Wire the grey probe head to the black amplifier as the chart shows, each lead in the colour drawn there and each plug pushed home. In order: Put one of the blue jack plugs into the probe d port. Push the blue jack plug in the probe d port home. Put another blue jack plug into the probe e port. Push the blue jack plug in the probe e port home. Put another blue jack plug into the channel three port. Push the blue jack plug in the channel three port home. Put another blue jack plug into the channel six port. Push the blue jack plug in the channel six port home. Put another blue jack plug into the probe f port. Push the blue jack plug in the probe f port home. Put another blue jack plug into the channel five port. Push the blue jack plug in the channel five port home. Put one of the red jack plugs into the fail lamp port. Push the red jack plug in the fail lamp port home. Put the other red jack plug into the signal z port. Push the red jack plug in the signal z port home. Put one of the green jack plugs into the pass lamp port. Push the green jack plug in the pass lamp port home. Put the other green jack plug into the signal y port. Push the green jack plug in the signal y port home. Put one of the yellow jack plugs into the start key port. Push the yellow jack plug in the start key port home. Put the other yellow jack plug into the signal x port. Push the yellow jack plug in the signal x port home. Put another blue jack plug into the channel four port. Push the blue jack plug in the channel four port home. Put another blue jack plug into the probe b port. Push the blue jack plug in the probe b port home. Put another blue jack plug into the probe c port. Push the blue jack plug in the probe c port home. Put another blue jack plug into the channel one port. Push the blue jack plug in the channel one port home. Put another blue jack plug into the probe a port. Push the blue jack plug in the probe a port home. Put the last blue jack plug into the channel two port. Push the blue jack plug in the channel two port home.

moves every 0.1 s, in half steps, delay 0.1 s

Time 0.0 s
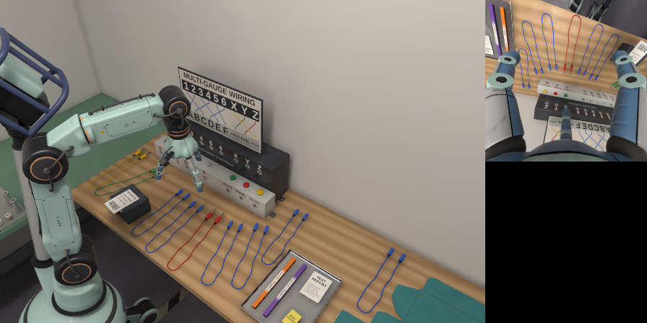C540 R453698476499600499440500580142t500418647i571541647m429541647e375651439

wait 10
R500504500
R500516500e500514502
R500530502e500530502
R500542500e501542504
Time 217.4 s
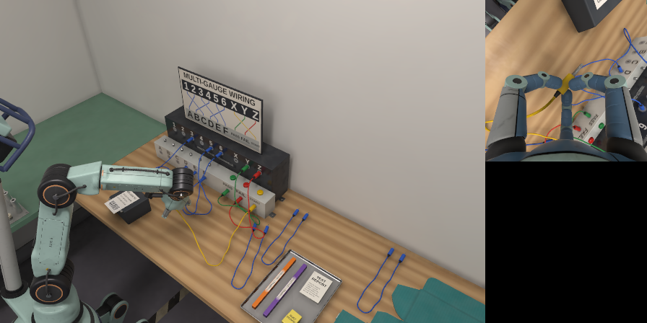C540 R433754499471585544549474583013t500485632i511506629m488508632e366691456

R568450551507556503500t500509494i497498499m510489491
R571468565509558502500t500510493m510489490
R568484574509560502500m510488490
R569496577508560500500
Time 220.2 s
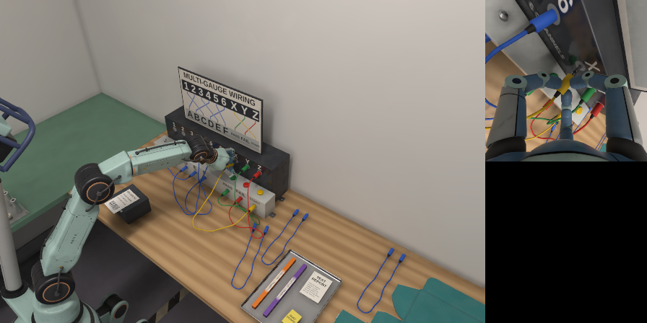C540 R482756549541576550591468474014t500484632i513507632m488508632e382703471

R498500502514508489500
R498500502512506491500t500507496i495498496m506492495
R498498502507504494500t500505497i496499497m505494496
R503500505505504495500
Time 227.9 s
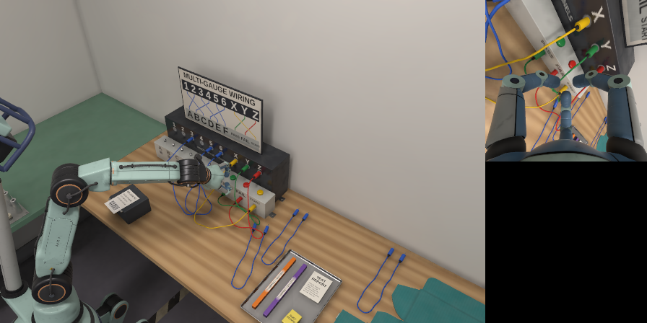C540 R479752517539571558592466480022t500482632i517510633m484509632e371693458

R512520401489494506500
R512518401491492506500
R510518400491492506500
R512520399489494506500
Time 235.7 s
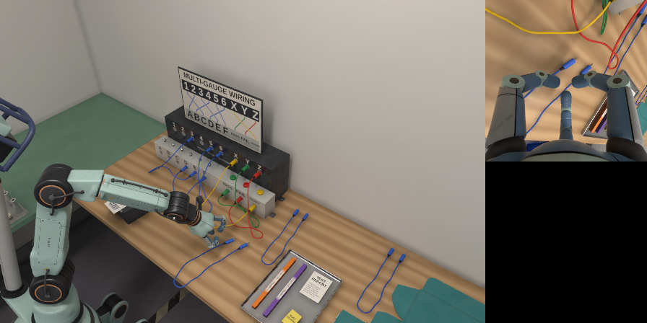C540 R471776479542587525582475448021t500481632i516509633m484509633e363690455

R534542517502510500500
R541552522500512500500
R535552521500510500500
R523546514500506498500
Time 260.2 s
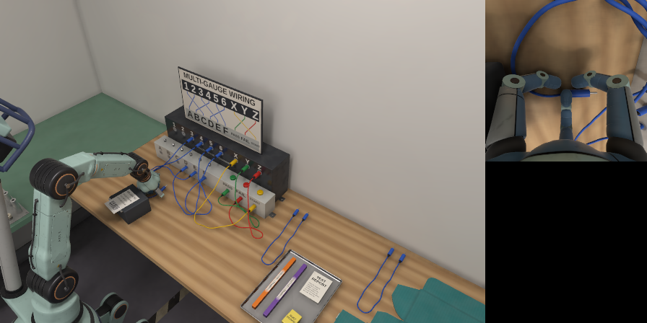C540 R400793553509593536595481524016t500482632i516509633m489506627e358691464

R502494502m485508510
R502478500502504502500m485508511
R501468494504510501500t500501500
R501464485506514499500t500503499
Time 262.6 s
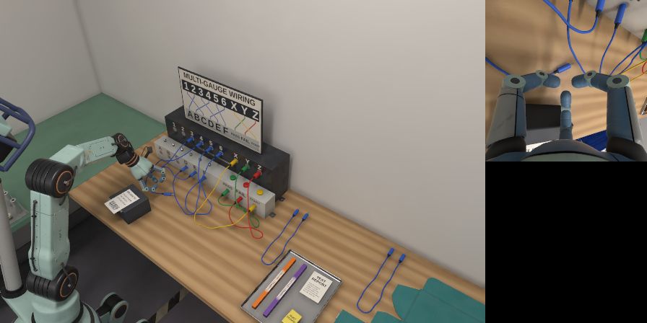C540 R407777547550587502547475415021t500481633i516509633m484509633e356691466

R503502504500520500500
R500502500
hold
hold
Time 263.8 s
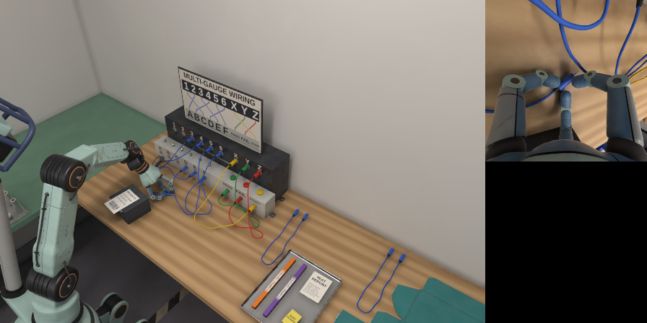C540 R413792547549587496537475410021t500481633i516509633m484509633e359696476

R500510500
R500506500t500505500i495497500m504497500
R500508500t500499500m504497500
R500510500i496497500m500499499
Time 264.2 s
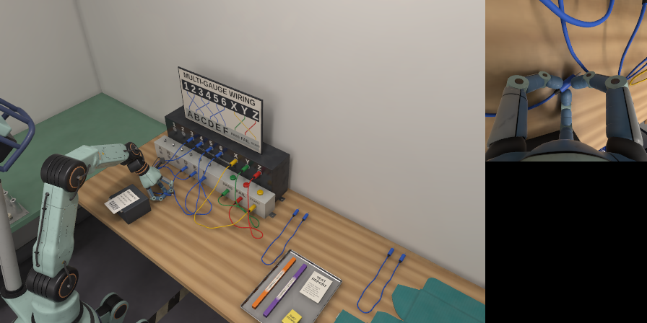C540 R413792547550587496537475410014t500485633i514509633m488507634e359696476

Rm500500499
R500512502
hold
Rt500502499i498498499m502498498
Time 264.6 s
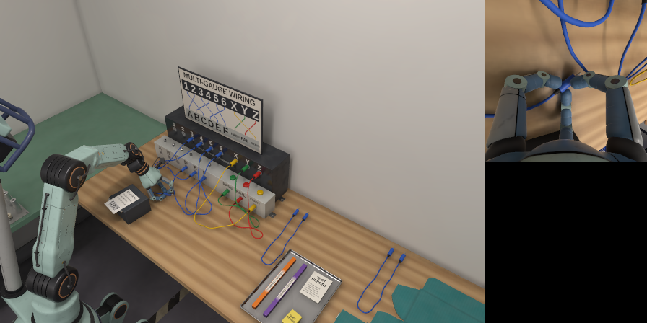C540 R413793547550587496537475410016t500484633i514508632m487508633e359696476

Rt500505497i494496497m506496496
Rt500507495i491494494m510494493
R498508500t500508495i487493493m511493492
R498494500t500508495m511493492
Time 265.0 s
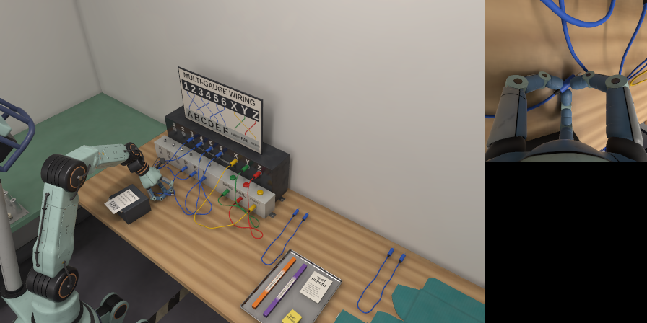C540 R413793547550587496537475410010t500486632i510506628m489507632e359696476

R500480500t500508495i493497498m512492491
R498468498500498500500i500501503m510492491
R491464498500496498500t500507496i504503506m508492493
R475460499501488494500m508491492
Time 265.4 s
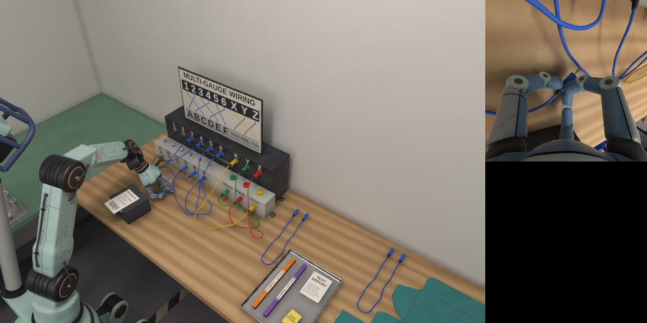C540 R412787547550587497538475411006t500486632i505503626m490508633e358695473

R459456500500480490500i504503506
R443440500501470485500i502502504m507490491
R432432498501464485500
R425426495503462483500t500507494i499500501m508489490
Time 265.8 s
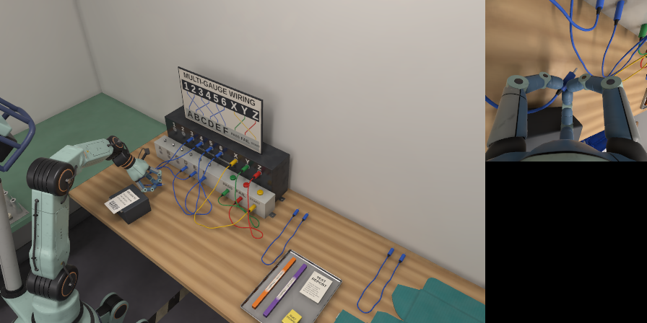C540 R400775547558581509553471420008t500486633i508505630m490508633e353689462

R426428497503462483500t500508493i498499499m509488489
R428428499505462485500t500509493i497498499m510487488
R433432502505462487500t500510493i496498499
R455452518501466487500m510487487
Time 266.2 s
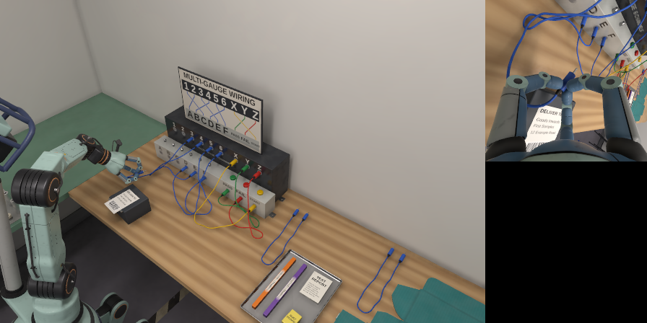C540 R385758548562573530570466437008t500485633i508505630m490507633e353686446

R482480541496470491500i497499499
R512510567493474495500t500509494i499500501m509488489
R534528583489478496500t500507495i501501502m507489491
R543538589487480497500t500509494i500501502m509488489
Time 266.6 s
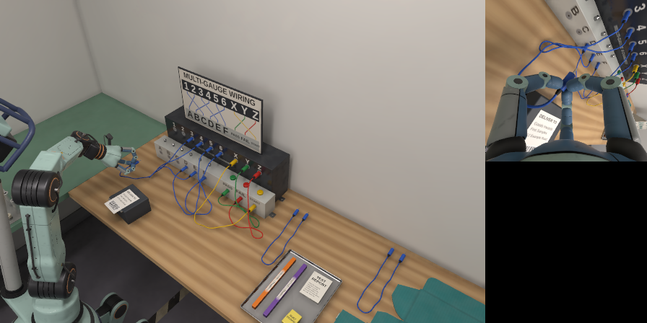C540 R385759561559572538579459454008t500485633i508505630m490507633e352687454

R543540591487478497500t500510493i499500501m510487488
R543540589489478496500t500511492i498499500m511486487
R542544583489480496500
R541560571491482496500t500510492m510486487
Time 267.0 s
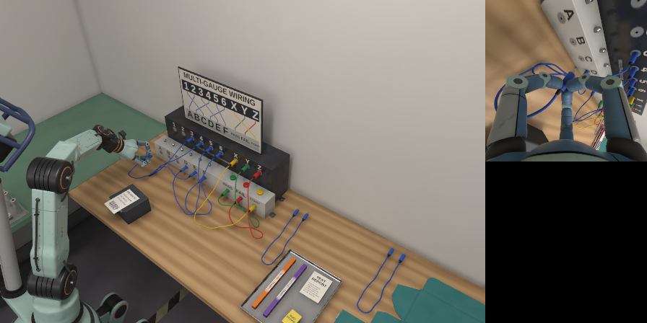C540 R394768580554574539584454472008t500485633i508505630m490507633e354693473

R538572555493486495500
R527568533495490497500
R518556517498494498500i499500501
R509532506
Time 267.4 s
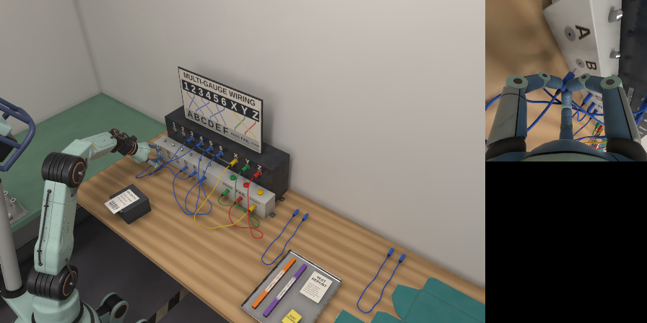C540 R400782588553575539585451481008t500485633i508505630m490507633e356699484

Rt500508496i495497496m509493493
hold
hold
Rt500508495
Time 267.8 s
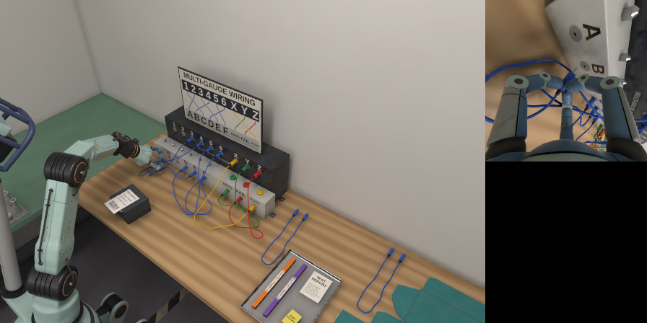C540 R401783588553575540585451481006t500486633i506504628m491508633e357700484

hold
hold
R509500502500502500500
R517498503t500507496i498499501m508493494
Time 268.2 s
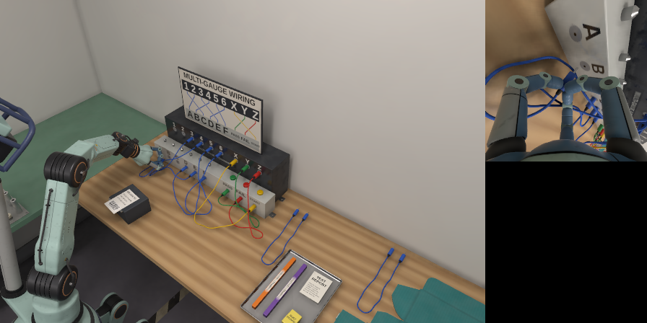C540 R401783588553575540585451480006t500486633i505503627m491508633e357700485

R517498503500504500500i499499501
R513500503
R509502504
R508500507i499499501m507493494
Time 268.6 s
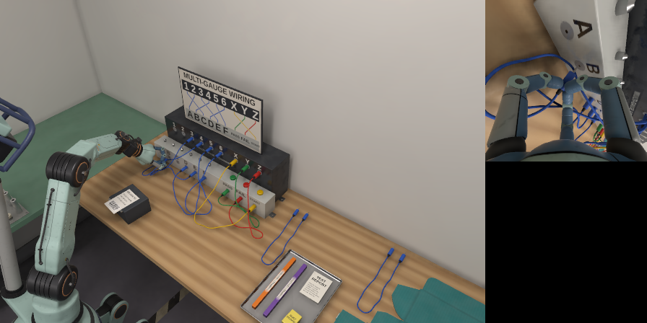C540 R404783589554575539584451479005t500486634i505503628m491508634e358701486

R508498509m506493494
R508500507t500506496i500500501
R503500505m506494495
R501500504
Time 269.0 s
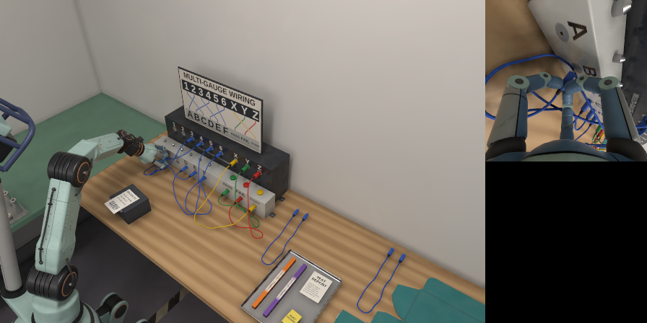C540 R405783590554575538584451479005t500486634i505503628m491508634e358702487

Ri500500501m507493494
Rt500507496i499499501
R502500502502500500500
R501500504507502494500
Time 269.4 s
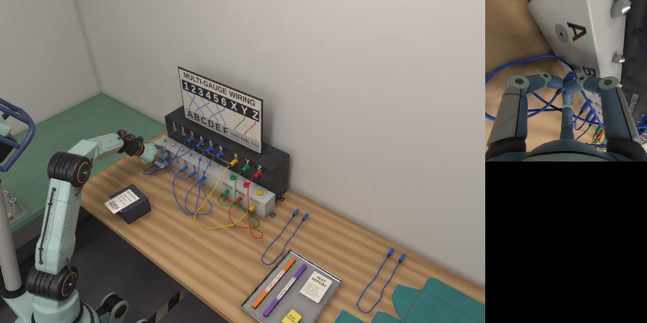C540 R405783590554575539584451478005t500486634i505503628m491508634e358702487

R501502504514506489500
R499502506521508485500
R500502508525508483500
R500502508521506485500i500500501
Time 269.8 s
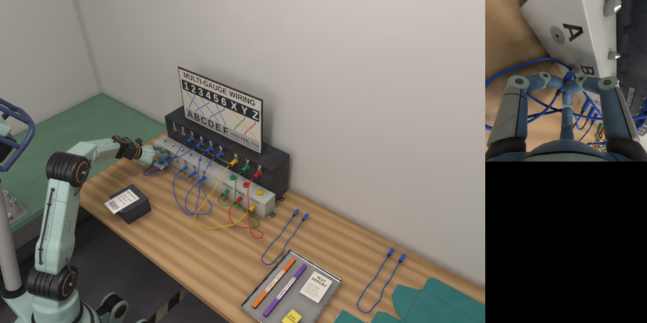C540 R405783591563563545578446467005t500486634i504502628m491508634e357701486

R500502508516502488500t500507496m506493495
R502500508511502494500i501501502
hold
R503500504t500506496m506493495
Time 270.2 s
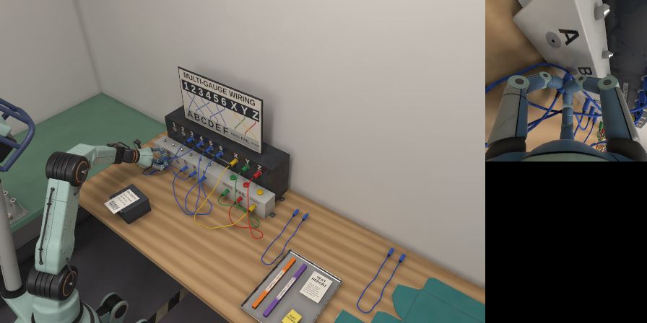C540 R405783592567556549574445461005t500486634i505503628m491509634e356702487

hold
Rt500507496i499500500m507492494
Rt500510493i495497497m511490490
Rt500513491i492495494m515488487
Rm515488486
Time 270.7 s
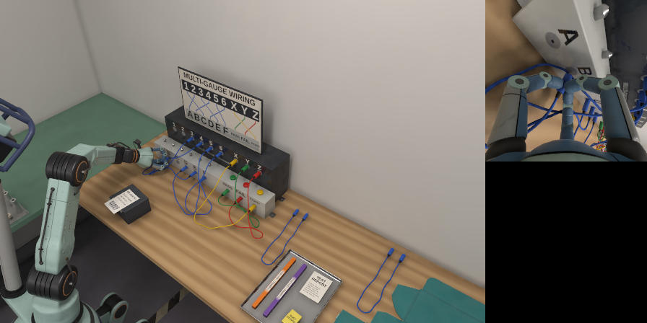C540 R405783592567556549574445461006t500486634i505503629m491509634e356702487

R503500504
R503500505t500514491i492496495
R503502504t500510493i495498498m509489491
R502500502t500511493i494498497m510488490
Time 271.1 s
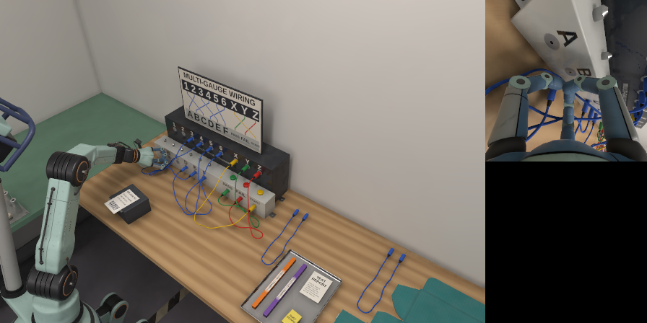C540 R406783593567556549574445461000t500488633i503501627m496508632e356702488

R502500502t500505500i501502506m501493501
hold
Rt500507499i500501505m503493500
Rt500508497i497499502m506493497
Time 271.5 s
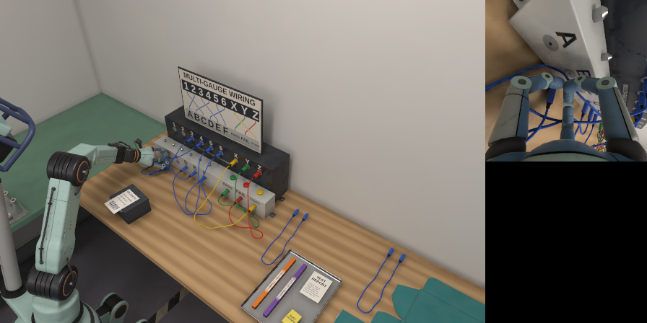C540 R406783593567556549574445461001t500490635i505502632m493506635e357702488

Rt500508498i495498500m507495497
Rt500508498
Rt500507495i493497495m509494493
Rt500512490i487493489m515491487
Rt500516486i482490483m520488481
Ri482490484
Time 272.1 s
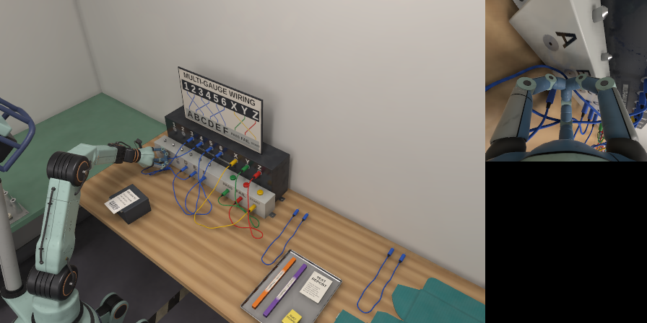C540 R406783593567556549574445461000t500493636i505503635m494504636e357702488

Rt500503497i498499498m502498497
Rt500502497i499500498m501498497
Rt500502497
Rt500508494i491495494m510493492
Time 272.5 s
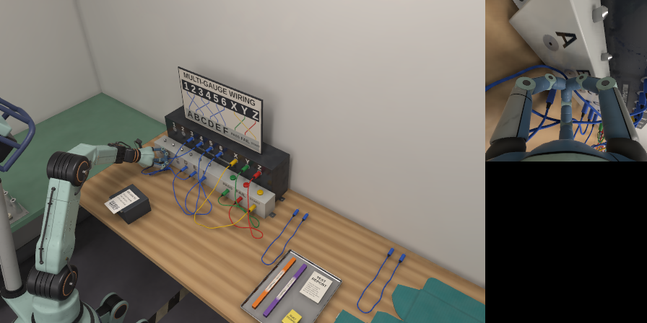C540 R406783593567556549574445461000t500493635i506504634m493504635e357702488

Rt500512492i486492490m516490488
Rt500515489i482490486m520488484
Ri482490485m520488483
Rt500515488
hold
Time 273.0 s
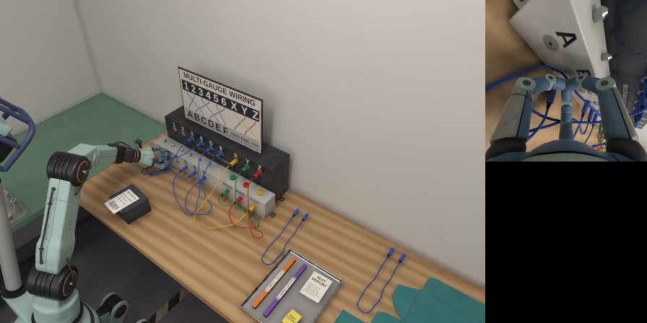C540 R406783593567556549574445461000t500493635i505503634m495504635e357702488

hold
hold
hold
Rt500503497i497499498m502498497
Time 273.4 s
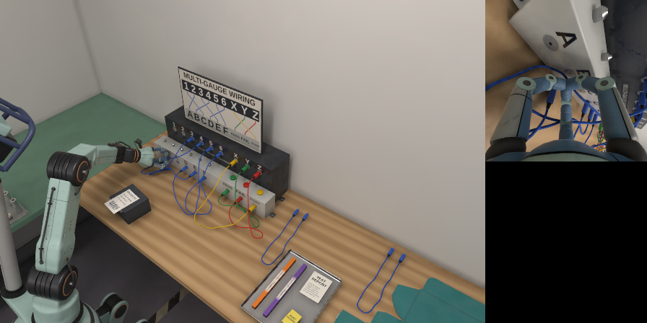C540 R406783593567556549574445461000t500494635i505503634m495503635e357702488

Rt500502497i498499498m501499497
Rt500506496i494497496m507496495
Rt500510493i489494492m512493491
Rt500514490i484491487m517490486
